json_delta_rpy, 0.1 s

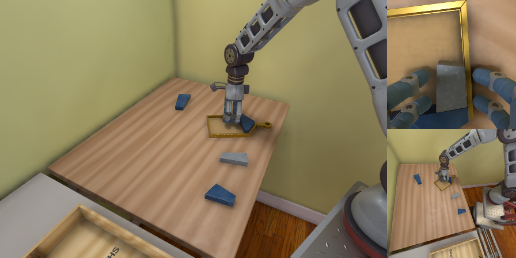R 862 -81 30, 0 0 -100, 76 -65 0, 51, tips 19 -33 146, 18 33 146, -18 35 147, -18 -34 146. Camera 355 519 550, 62 -50 -61, -62 -78 1

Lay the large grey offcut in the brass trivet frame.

{"arm": {"position": {"x": 0.0, "y": 0.0, "z": 4.0}}}
